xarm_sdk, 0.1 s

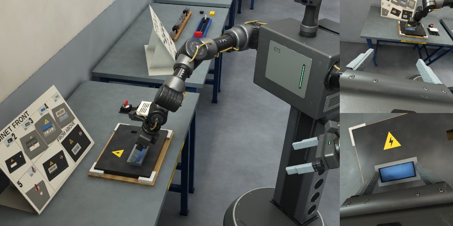R 718 -170 63, 29 -30 -91, -71 -70 0, 98. L 500 386 318, 50 -70 -51, -82 -57 -2, 110. Base. Camera 1262 941 1050, -44 -71 -55, -85 53 -1
right.set_servo_cartesian([718.1, -169.7, 62.6, 179.9, -24.9, -45.5])
right.set_gripper_position(755)
left.set_servo_cartesian([500.0, 386.4, 318.4, -177.5, -59.4, -57.2])
left.set_gripper_position(850)
base.move(0.0, 0.0, 0.0)

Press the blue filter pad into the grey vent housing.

right.set_servo_cartesian([714.4, -176.7, 86.4, 179.9, -25.0, -43.5])
right.set_gripper_position(671)
left.set_servo_cartesian([500.1, 386.3, 318.5, -177.5, -59.4, -57.3])
